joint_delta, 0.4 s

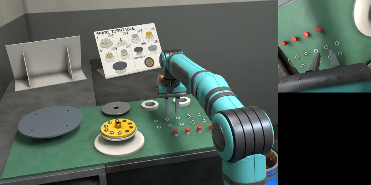R joints 10 9 84 0 86 9, 743 -115 85, 0 1 -100, 32 95 1, 30. Camera -316 416 701, 86 -31 -41, -37 -93 -5

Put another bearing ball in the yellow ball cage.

R573509518497474358500
